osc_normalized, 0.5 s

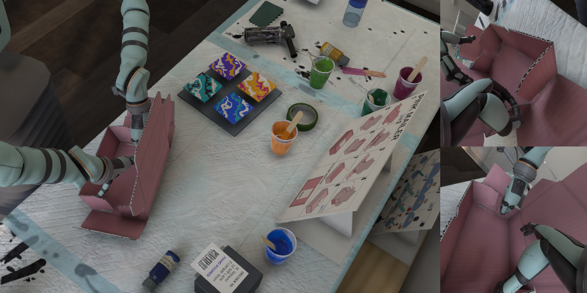R 476 -117 85, 4 -3 -100, 51 86 0, 81, tips 13 -31 89, 18 110 90, 3 111 91. L 476 49 39, 24 26 -93, -12 96 24, 0, tips 16 -30 90, 17 -42 90, 6 -38 53. Base. Camera 818 -623 1089, -11 56 -82, 96 26 5

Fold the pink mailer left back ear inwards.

[-0.074, -0.109, 0.031, 0.010, -0.090, -0.528, -1.00, 0.000, 0.000, 0.000, 0.000, 0.000, 0.000, 0.000, 0.000, 0.000, 0.000, 0.000, 0.000, 0.000, 0.000, 0.000, 1.00, -0.003, -0.007, -0.009, 0.000, 0.000, 0.000, 0.000, 0.000, 0.000, 0.000, 0.000, 0.000]
